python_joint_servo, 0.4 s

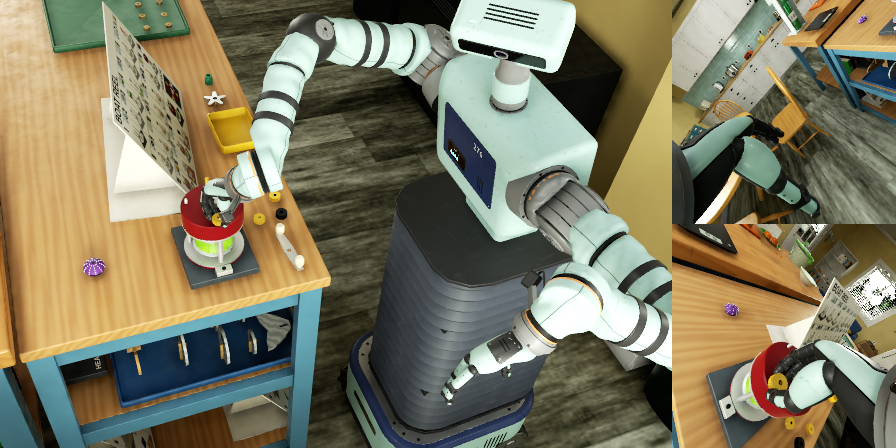R joints 123 26 -110 71 132 -110 163, 586 -71 154, 0 1 -100, 41 -91 -1, 18, tips 14 25 104, 21 55 105, 5 57 105. L joints -27 84 66 123 122 -100 53, 357 449 248, 0 0 -100, -100 0 0, 81, tips 13 10 103, 18 -89 104, 3 -90 105. Torso joints 211. Base. Camera 841 877 1188, -32 -61 -73, -92 39 8
right.servo_j([2.142, 0.462, -1.927, 1.238, 2.308, -1.922, 2.853])
right.gripper.move(0.018)
right.move_thumb(0.014, 0.025, 0.104)
right.move_index(0.021, 0.055, 0.105)
right.move_middle(0.005, 0.057, 0.105)
left.servo_j([-0.475, 1.460, 1.158, 2.146, 2.127, -1.741, 0.929])
left.gripper.move(0.081)
left.move_thumb(0.013, 0.010, 0.103)
left.move_index(0.018, -0.089, 0.104)
left.move_middle(0.003, -0.090, 0.105)
torso.move(0.211)
base.move(0.000, 0.000, 0.000)

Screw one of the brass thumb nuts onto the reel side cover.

right.servo_j([2.048, 0.696, -1.750, 1.576, 1.822, -1.653, 2.365])
right.gripper.move(0.023)
right.move_thumb(0.013, 0.023, 0.104)
right.move_index(0.021, 0.059, 0.105)
right.move_middle(0.005, 0.060, 0.105)
left.servo_j([-0.474, 1.461, 1.155, 2.144, 2.126, -1.739, 0.928])
